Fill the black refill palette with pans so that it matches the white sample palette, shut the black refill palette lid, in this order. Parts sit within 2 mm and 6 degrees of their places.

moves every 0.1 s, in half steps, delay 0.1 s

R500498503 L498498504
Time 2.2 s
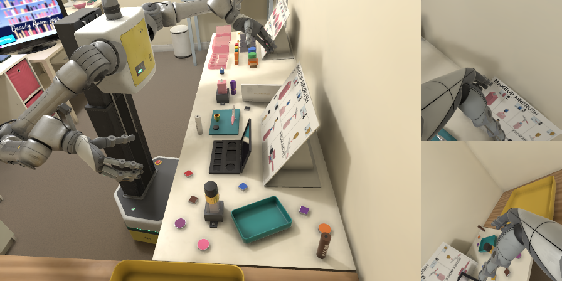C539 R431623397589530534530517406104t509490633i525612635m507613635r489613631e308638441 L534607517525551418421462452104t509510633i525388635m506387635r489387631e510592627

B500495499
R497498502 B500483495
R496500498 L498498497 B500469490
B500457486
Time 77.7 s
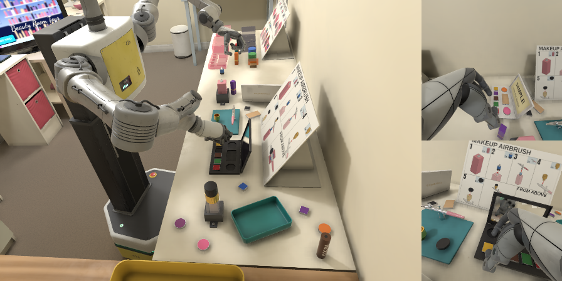C539 R487682476511592538598497478023t515523622i517577623m507547577r489544568e440596388 L513644587506582443401500489016t516472622i518427623m507453580r489456571e424564661

R523414459502524499500r500500502
R533420446502526499500m500500502r500500501
R543432434502528499500r500500501
R549444425503526498500
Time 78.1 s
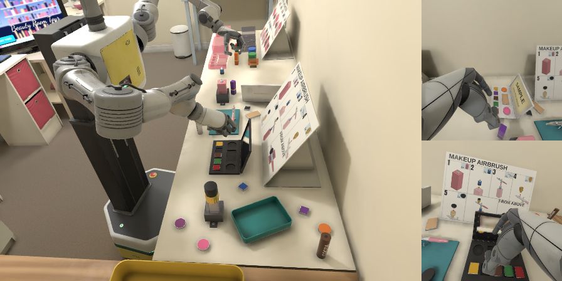C539 R493665467519591536592496461027t515521622i516581624m507547580r489543571e435583385 L513644587506582443401500489016t516472622i518427623m507453580r489456571e424564661

R552456422503526498500e468466484
R554466418501526497500e475474489
R555472415501526497500e478484490
R555480415502526499500e483492491
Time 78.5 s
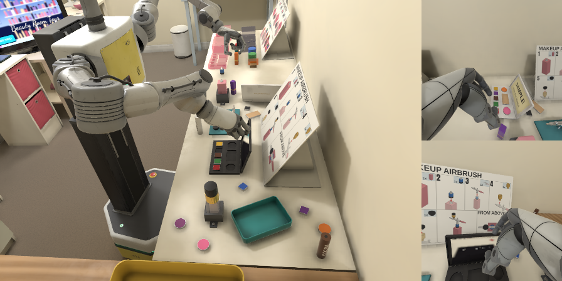C539 R505656450527590533583496444027t515521622i516581624m507547580r489543571e428576381 L513644587506582443401500489016t516472622i518427623m507453580r489456571e424564661

R556484412502528499500e489496493
R556490412501528497500e499504498
R556494412501528497500e502506499
R557496414502526496500e509510504
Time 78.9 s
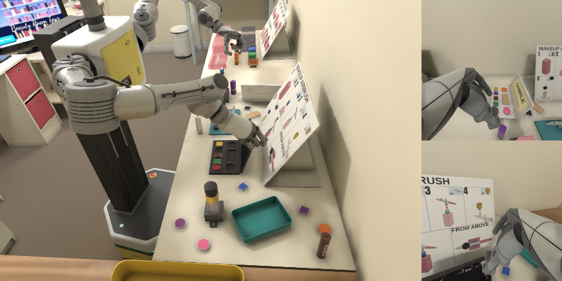C539 R518653432533590529570497429027t515521622i516581624m507547580r489543571e426575380 L513644587506582443401500489016t516472622i518427623m507453580r489456571e424564661

R557498414502526496500
R557500414501526497500
R557504414501528497500
R557508414501528497500
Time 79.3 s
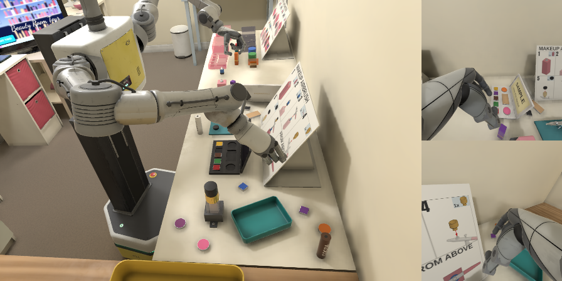C539 R531654413539589524556498417027t515521622i516581624m507547580r489543571e427577380 L513644587506582443401500489016t516472622i518427623m507453580r489456571e424564661

R555512415501528497500
R556516417501526497500
R556520417500526496500
R554528418500528496500
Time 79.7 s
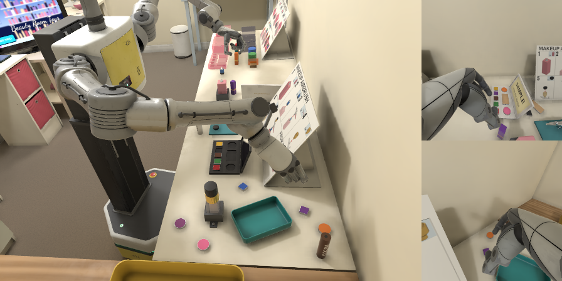C539 R544656395544588517538498408027t515521622i516581624m507547580r489543571e433582383 L513644587506582443401500489016t516472622i518427623m507453580r489456571e424564661

R553538423501528497500
R550548427501528497500
R544562436500528496500
R534578448500526496500
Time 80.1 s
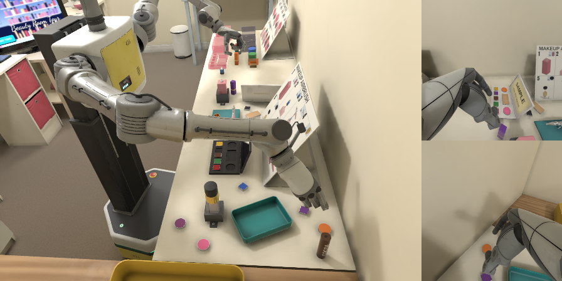C539 R556665378547588509519500402027t515521622i516581624m507547580r489543571e443592391 L513644587506582443401500489016t516472622i518427623m507453580r489456571e424564661

R524582465501524497500
R511576482501520497500
R502560496498512497500
R498540501498506497500
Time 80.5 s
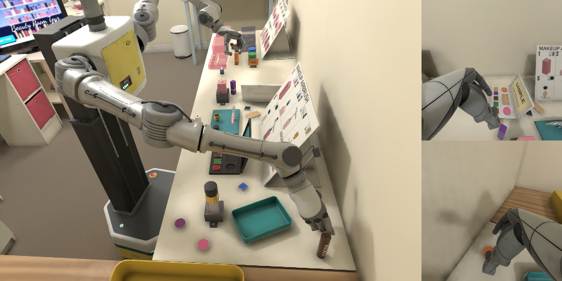C539 R561681371549587503504501400027t515521622i516581624m507547580r489543571e452606402 L513644587506582443401500489016t516472622i518427623m507453580r489456571e424564661

R497520502
R496508500
hold
hold
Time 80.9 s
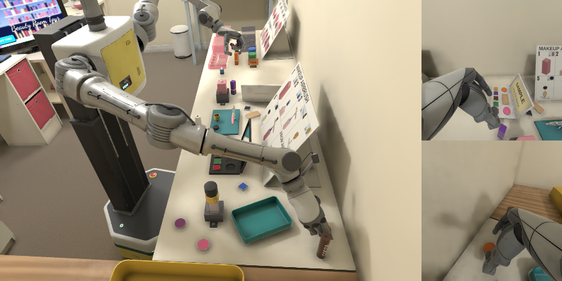C539 R561686371550586501502500400027t515521622i516581624m507547580r489543571e454610406 L513644587506582443401500489016t516472622i518427623m507453580r489456571e424564661

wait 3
R497496502
hold
R496498500
hold
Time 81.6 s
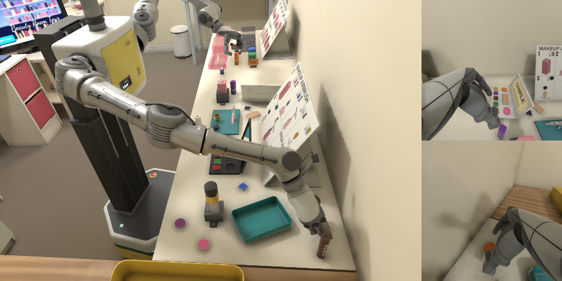C539 R561686372550586501502500400027t515521622i516581624m507547580r489543571e454610406 L513644587506582443401500489016t516472622i518427623m507453580r489456571e424564661

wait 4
R497504499
R497512499
R497520502501500502500
R497522502
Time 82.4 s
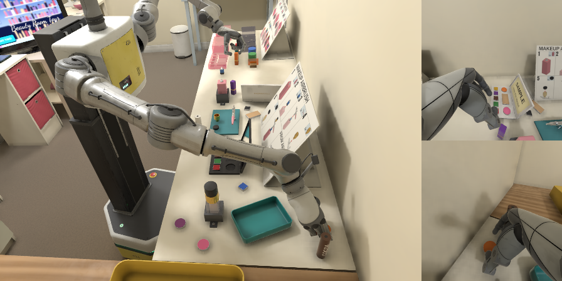C539 R561688371550586501502500400027t515521622i516581624m507547580r489543571e454611407 L513644587506582443401500489016t516472622i518427623m507453580r489456571e424564661

R497516499
R497510499
hold
hold
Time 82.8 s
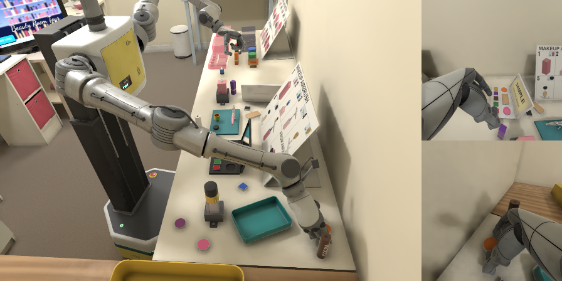C539 R561691372549587502502501400027t515521622i516581624m507547580r489543571e456615409 L513644587506582443401500489016t516472622i518427623m507453580r489456571e424564661

hold
Rt500501500i500498500
Rt501504500i501495500
Ri501495500
Rt501504500i501495500
Rt501504500i501495500
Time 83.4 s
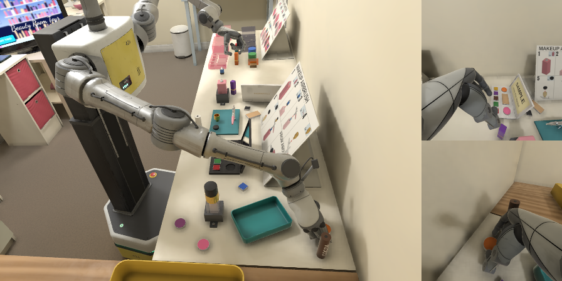C539 R561691372550587501502501400022t515523622i517577624m507547580r489543571e456615410 L513644587506582443401500489016t516472622i518427623m507453580r489456571e424564661

Rt500504500i500495500
Rt500504500i500495500
Rt500501500i500498499
Rt500501500m500500498r500500498
R496494500m500500497r500500497
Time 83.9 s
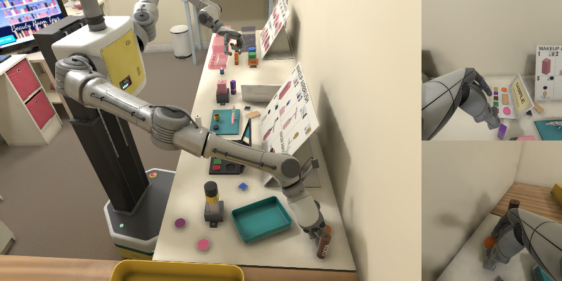C539 R561691372550587501502500400017t516527622i517572624m507547580r489543571e456615409 L513644587506582443401500489016t516472622i518427623m507453580r489456571e424564661

R496488500t500503499i500497499m500500496
R496480500m500500497r500501498
R496474500m500500498r500501498
R496472500t500502500
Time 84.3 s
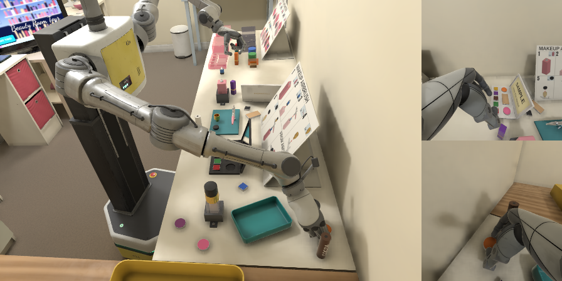C539 R561689372550587501502500400016t516527622i518572623m507547576r489544568e455613408 L513644587506582443401500489016t516472622i518427623m507453580r489456571e424564661

R497476499m500500499
hold
R497494499
hold
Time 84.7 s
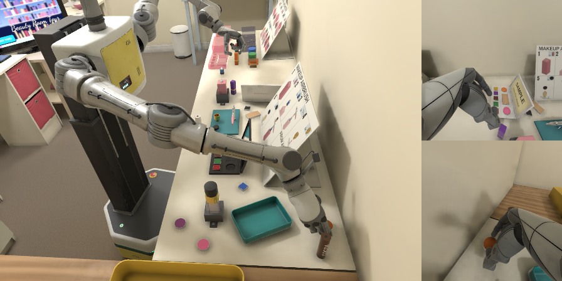C539 R561685372550587501502500400016t516527622i518571623m507547575r489544567e455610406 L513644587506582443401500489016t516472622i518427623m507453580r489456571e424564661

hold
R496490500
R496476500
R494454501500498500500
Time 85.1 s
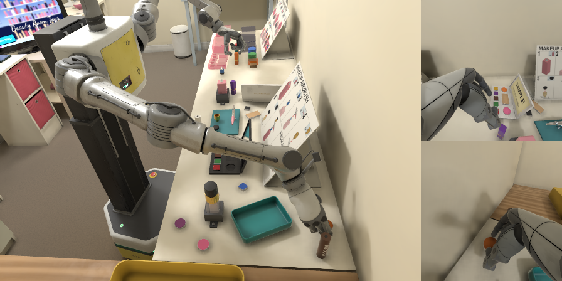C539 R561684372550587501502500400016t516527622i518571623m507547575r489544567e454610406 L513644587506582443401500489016t516472622i518427623m507453580r489456571e424564661

R491434505500496500500
R482418517500492500500
R474408531500492500500
R462414545500492500500
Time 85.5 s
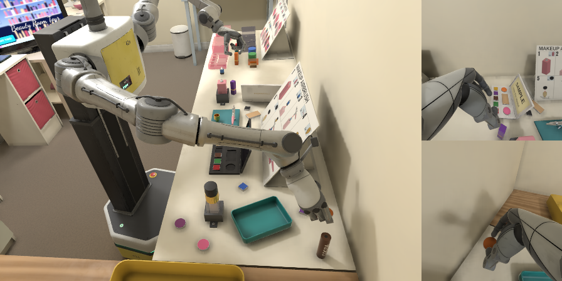C539 R559670374550587503506500400016t516527622i518571623m507547575r489544567e451600399 L513644587506582443401500489016t516472622i518427623m507453580r489456571e424564661

R452428560503490501500
R444446572503490501500
R438460577501490502500
R437476583501490502500
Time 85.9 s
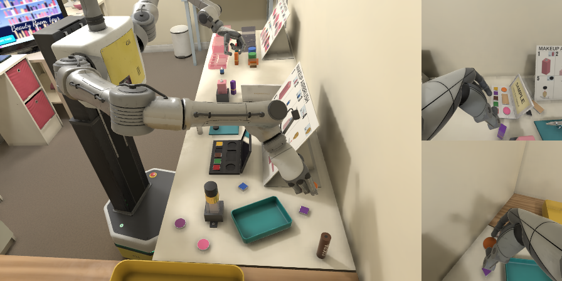C539 R549656388551586506512500401016t516527622i518571623m507547575r489544567e442586390 L513644587506582443401500489016t516472622i518427623m507453580r489456571e424564661

R433486585501490502500
R434494586504492502500e487476494
R434498586504492502500e492478498
R437500587501490502500
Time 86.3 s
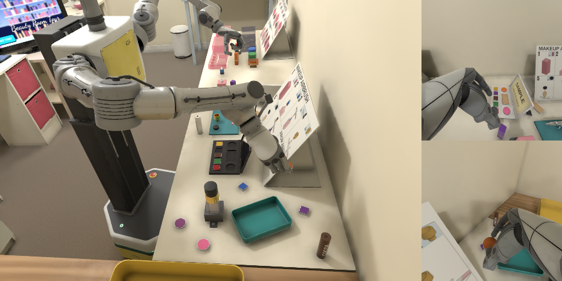C539 R535653405550586509518500402016t516527622i518571623m507547575r489544567e436578386 L513644587506582443401500489016t516472622i518427623m507453580r489456571e424564661

R436502588501490502500
R438500589501490502500
R439500591501490502500
R442500591501492502500
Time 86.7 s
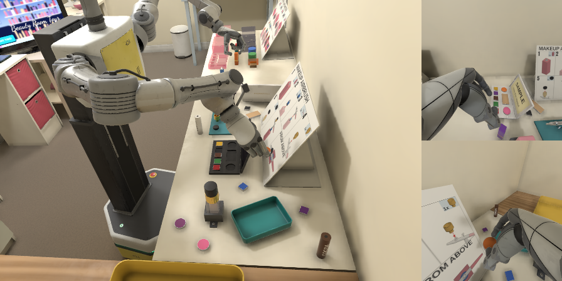C539 R522653424549586513525500403016t516527622i518571623m507547575r489544567e435575387 L513644587506582443401500489016t516472622i518427623m507453580r489456571e424564661

R446502594501492502500
R449500596501490502500
R450500598501490502500
R453502599500492500500e550500550
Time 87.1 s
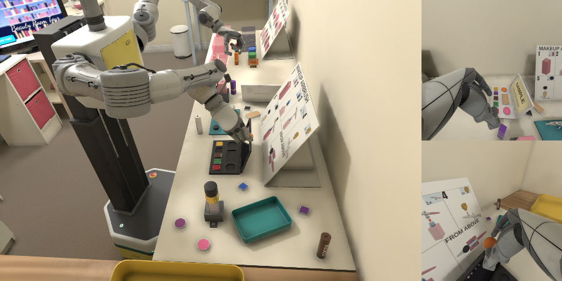C539 R511653444548586516531500405016t516527622i518571623m507547575r489544567e441575391 L513644587506582443401500489016t516472622i518427623m507453580r489456571e424564661

R457510597500492500500
R462528594501490502500
R466548585503490501500
R473570564502492499500
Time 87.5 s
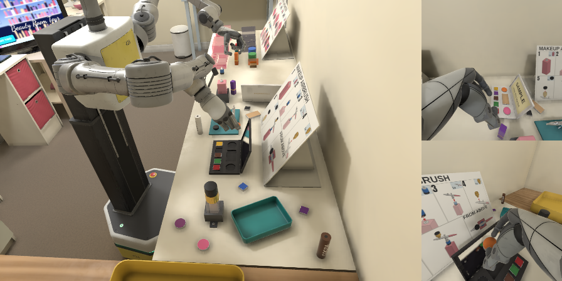C539 R502657464547586519537500407016t516527622i518571623m507547575r489544567e451577403 L513644587506582443401500489016t516472622i518427623m507453580r489456571e424565661

R477586548500492500500
R485594530500490500500
R489592518502492499500
R495576507502494499500
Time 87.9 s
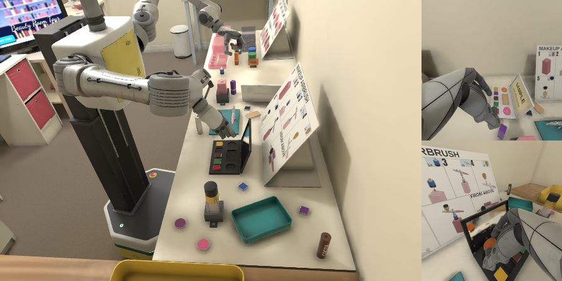C539 R499676474546586522543501410015t516528622i518570623m507547575r489544567e459591412 L513644587506582443401500489016t516472622i518427623m507453580r489456571e424565661

R496556500500496500500t500502500i500498500
R496536498
R497520499t500502500i500499501m500500505r500499505
R497508499t501504500i501497501
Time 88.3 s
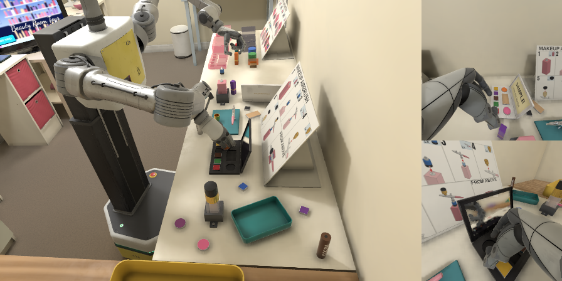C539 R498687474545586523545501411011t516530622i518568623m507547575r489544567e460600414 L513644587506582443401500489016t516472622i518427623m507453580r489456571e424565661

Rt501504500i501496501
Rt501504500i501495500
Rt501504500i500495500
Rt501504500i500495500
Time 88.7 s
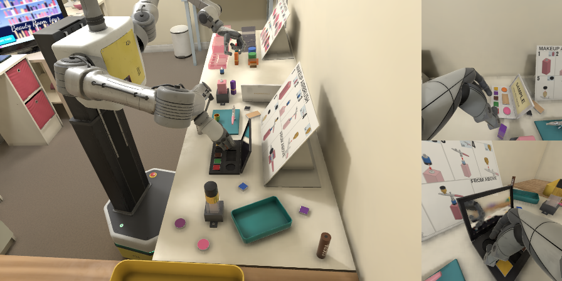C539 R498688474545586523545501411005t517534622i519564624m507547580r489543571e460601414 L513644587506582443401500489016t516472622i518427623m507453580r489456571e424565661

Rt501504500i500495500
Rt501504500i501495500
Rt501504500i501495499
Rt500499500i499505499
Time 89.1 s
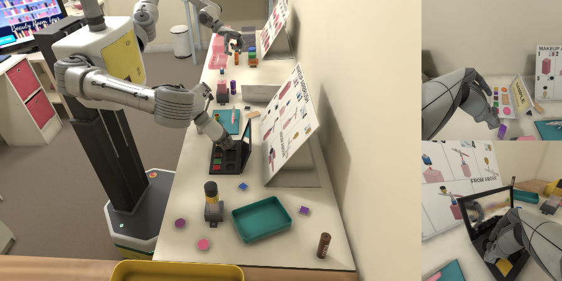C539 R498688474545586523545501411000t518539622i520558624m507547580r489543571e460601414 L513644587506582443401500489016t516472622i518427623m507453580r489456571e424565661

R497492499t499496500i498508500
R497484499t500499500i499504500
R497476499t500498500i500503500
R497476499t499496500i499505500
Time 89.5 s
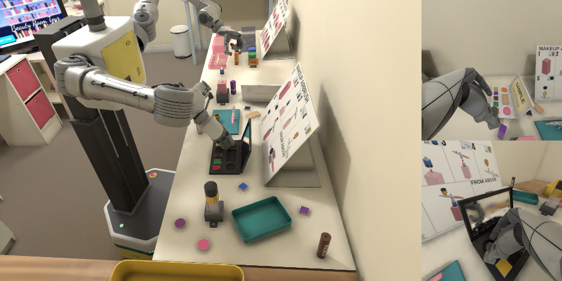C539 R498686474545586523545501411001t518538622i519563624m507547580r489543571e460600414 L513644587506582443401500489016t516472622i518427623m507453580r489456571e424565661

R497484499t499492500i499509500
Rt498489500i498511500
Rt498488500i499511500
Rt498490500i499509500
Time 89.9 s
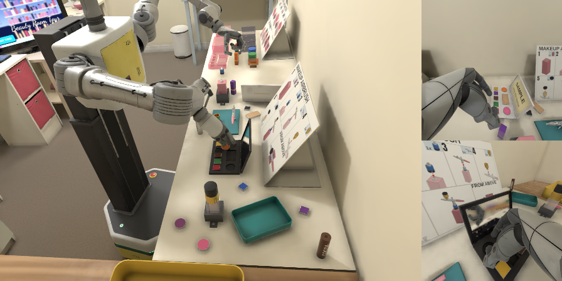C539 R498683474545586523545501411015t516529622i517573623m507547580r489543571e460598413 L513644587506582443401500489016t516472622i518427623m507453580r489456571e424565661

hold
hold
hold
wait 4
R501500497
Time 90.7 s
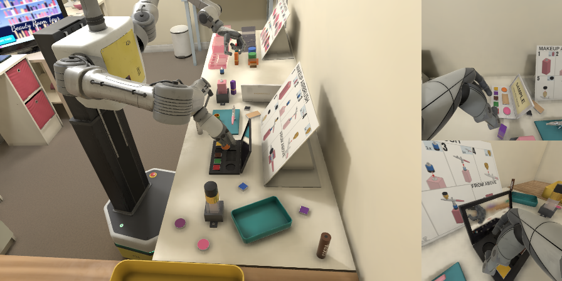C539 R498683474545586523545501411027t515521622i517581624m507547580r489543571e460598413 L513644587506582443401500489016t516472622i518427623m507453580r489456571e424565661

hold
hold
R496496498
R497490499
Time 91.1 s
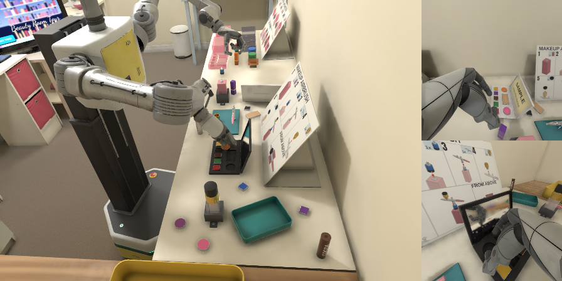C539 R499684474545586523545501411027t515521622i517581624m507547580r489543571e460598413 L513644587506582443401500489016t516472622i518427623m507453580r489456571e424565661

R495484499
R485476490500504500500
R476476482500510500500
R470494480498512501500
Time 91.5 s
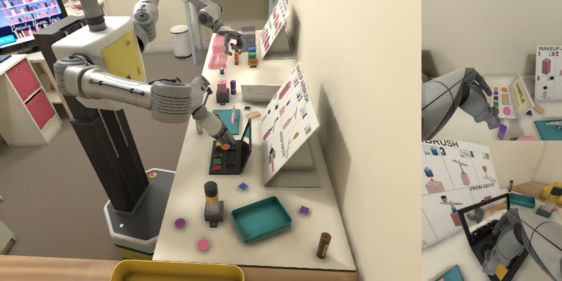C539 R497680473546586522543501410027t515521622i517581624m507547580r489543571e460596412 L513644587506582443401500489016t516472622i518427623m507453580r489456571e424565661

R473516481498512501500
R481524488
R493520495
R497510499
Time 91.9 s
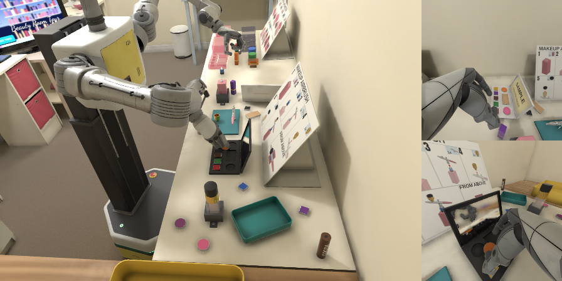C539 R493683470546587519537500407027t515521622i517581624m507547580r489543571e459598411 L513644587506582443401500489016t516472622i518427623m507453580r489456571e424565661

R497502499
hold
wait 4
R497504499500502500500
R498512501
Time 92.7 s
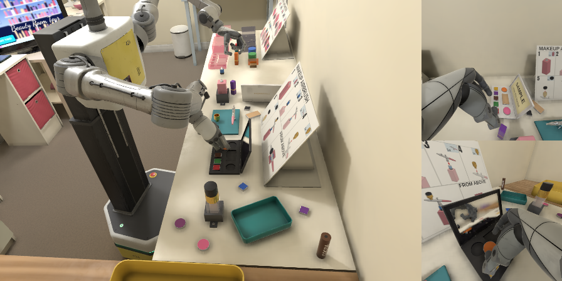C539 R493684470546587519537500407027t515521622i517581624m507547580r489543571e459599411 L513644587506582443401500489016t516472622i518427623m507453580r489456571e424565661

R500520500
R500522500
R497518499
R497510499
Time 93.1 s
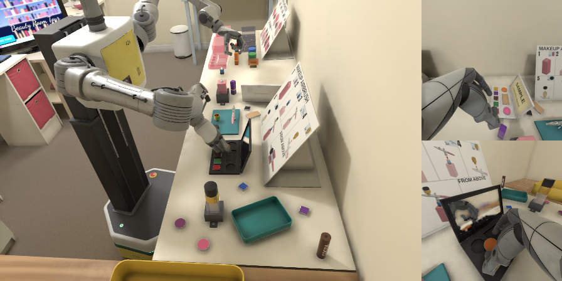C539 R493688470546587518536500407027t515521622i517581624m507547580r489543571e459602412 L513644587506582443401500489016t516472622i518427623m507453580r489456571e424565661

R499504498
hold
hold
Rt500502500i500498500
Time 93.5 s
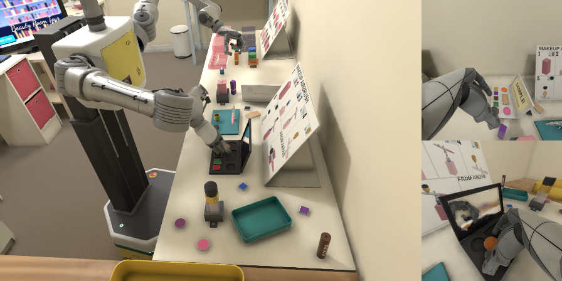C539 R493689470546587518536500407027t515521622i517581624m507547580r489543571e459604413 L513644587506582443401500489016t516472622i518427623m507453580r489456571e424565661

Rt501505500i501495500
hold
Rt501504500i501495500
Rt500504500i500495500
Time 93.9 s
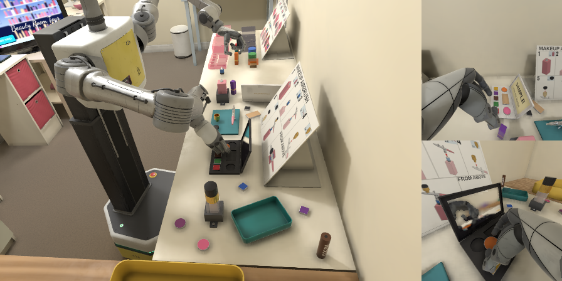C539 R493689470546587518536500407020t516525622i518576624m507547580r489543571e459604413 L513644587506582443401500489016t516472622i518427623m507453580r489456571e424565661

Rt501504500i500495500
Rt501504500i500498500
Rt500501500i500498499r500500499
Rm500500498r500500497
R497496499t500502500i501496499m500500497
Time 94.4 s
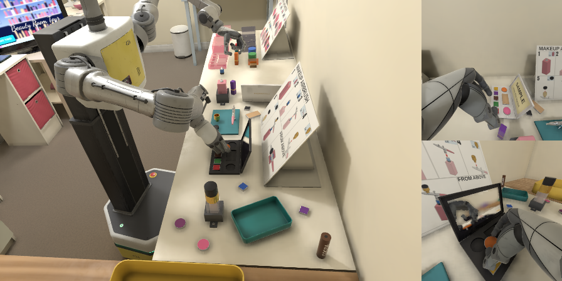C539 R493689470546587518536500407016t516528622i518573624m507547580r489543571e459604413 L513644587506582443401500489016t516472622i518427623m507453580r489456571e424565661

R497490499m500500497r500500497
R497480499i500498500m500500497r500501498
R497474499t500503499r500501498
R497474499t500503499
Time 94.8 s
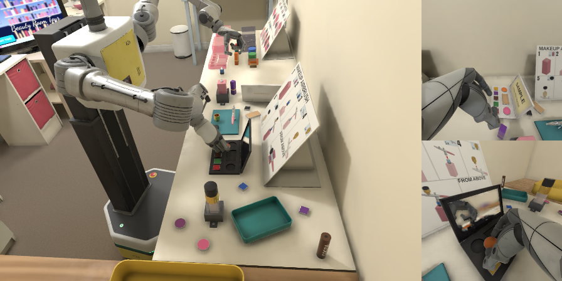C539 R493687470546587518536500407016t516527623i518572624m507547576r489544568e459602412 L513644587506582443401500489016t516472622i518427623m507453580r489456571e424565661

R499478498t500503499i500497499
R499486498
hold
hold
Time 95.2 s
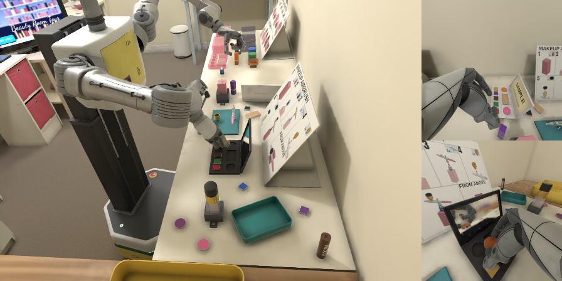C539 R493683470546587518536500407016t516528622i518572624m507547575r489544567e459599412 L513644587506582443401500489016t516472622i518427623m507453580r489456571e424565661

hold
R497492499
R498484501
R505480504500492500500
R512484509500484500500
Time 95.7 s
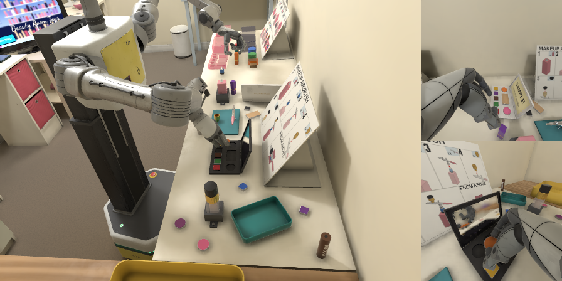C539 R493681470546587518537500407016t516528622i518572624m507547575r489544567e459598412 L513644587506582443401500489016t516472622i518427623m507453580r489456571e424565661

R518496511502476499500
R519508512502470499500
R516516512502466499500
R515518510502468496500
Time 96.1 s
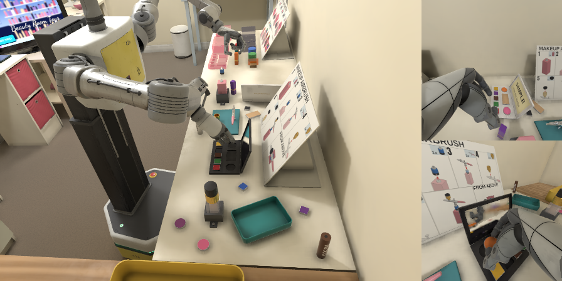C539 R497681473542587527554500416016t516528622i518572624m507547575r489544566e458594410 L513644587506582443401500489016t516472622i518427623m507453580r489456571e424565661

R510522506501476497500
R504524502502486499500
R498522501
R497516499502498499500
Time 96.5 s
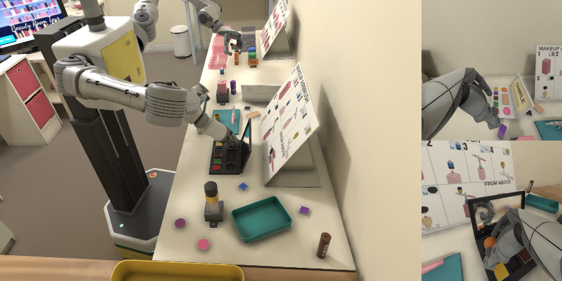C539 R499686475539586534565500424016t516528622i518572624m507547575r489544567e457595407 L513644587506582443401500489016t516472622i518427623m507453580r489456571e424565661

hold
hold
R497498499500500500500
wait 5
R499502498
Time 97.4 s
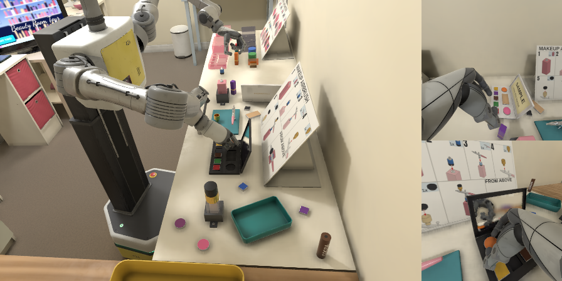C539 R499688475538586534566501425016t516528622i518572624m507547575r489544567e457597407 L513644587506582443401500489016t516472622i518427623m507453580r489456571e424565661

R499504498
R499504498
R499502498
R497504499
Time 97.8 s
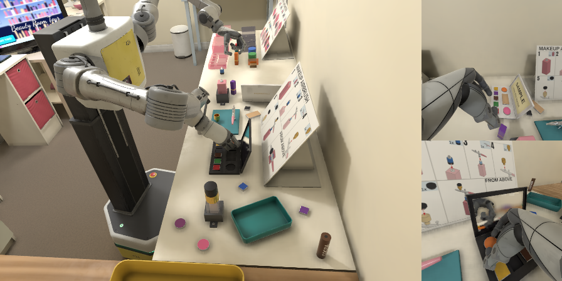C539 R499689475538586534566501425016t516528622i518572624m507547575r489544567e457598407 L513644587506582443401500489016t516472622i518427623m507453580r489456571e424565661

R497506499
hold
R497502499
R497502499
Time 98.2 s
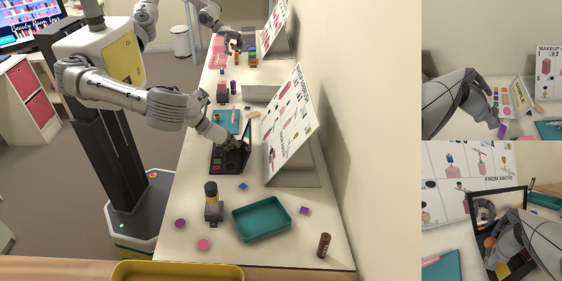C539 R499690475538586534566501425016t516528622i518572624m507547575r489544566e457599407 L513644587506582443401500489016t516472622i518427623m507453580r489456571e424565661

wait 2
Rt499502500i500499500
Rt500500501i500500501
Rt500499500i500501500
hold
Rt500498500i500502500
Rt500498500i500502500
Rt499495500i499504500
hold
Rt499494500
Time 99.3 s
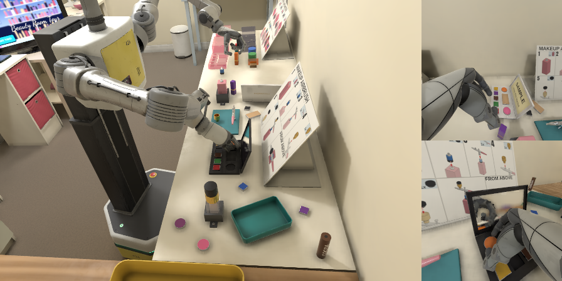C539 R499690475538586534566501425018t516526622i518574624m507547575r489544566e457599408 L513644587506582443401500489016t516472622i518427623m507453580r489456571e424565661

hold
R499494498
R499486498t500498501
R498466501t499497501i499504500m500500502r500500502
